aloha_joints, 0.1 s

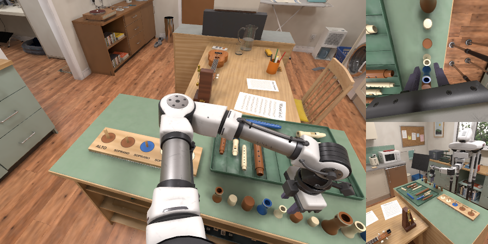R joints -11 92 94 124 -89 -85 156, 496 -309 92, 0 0 -100, -100 -3 0, 35. Torso joints 675. Base. Camera 253 4 652, 72 3 -69, 5 -100 0
[-0.198, 1.608, 1.647, 2.159, -1.560, -1.485, 2.720, 0.32, 0.675, 0.000, 0.000, 0.000]

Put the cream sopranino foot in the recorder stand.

[-0.197, 1.601, 1.655, 2.158, -1.550, -1.483, 2.788, 0.32, 0.675, 0.000, 0.000, 0.000]
